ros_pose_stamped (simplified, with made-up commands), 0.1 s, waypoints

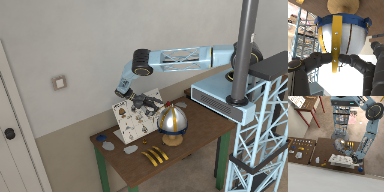R 604 128 245, -66 -52 -53, 63 -78 -2, 12, tips 0 -20 158, 30 94 176, 0 15 160, -30 94 176. Base. Camera -583 1009 1200, 73 -48 -49, -58 -81 -6
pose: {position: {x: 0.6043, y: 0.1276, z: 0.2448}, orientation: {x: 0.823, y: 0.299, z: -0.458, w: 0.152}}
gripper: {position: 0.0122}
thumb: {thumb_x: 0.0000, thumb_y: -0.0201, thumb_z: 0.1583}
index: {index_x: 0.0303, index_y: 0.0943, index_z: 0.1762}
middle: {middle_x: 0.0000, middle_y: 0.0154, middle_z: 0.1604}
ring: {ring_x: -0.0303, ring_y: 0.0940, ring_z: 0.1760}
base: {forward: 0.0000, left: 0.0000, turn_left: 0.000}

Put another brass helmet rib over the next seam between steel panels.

pose: {position: {x: 0.6081, y: 0.0979, z: 0.2538}, orientation: {x: 0.840, y: 0.183, z: -0.481, w: 0.173}}
gripper: {position: 0.0000}
thumb: {thumb_x: 0.0000, thumb_y: -0.0116, thumb_z: 0.1533}
index: {index_x: 0.0303, index_y: 0.0941, index_z: 0.1761}
middle: {middle_x: 0.0000, middle_y: 0.0009, middle_z: 0.1524}
base: {forward: 0.0004, left: 0.0000, turn_left: 0.000}
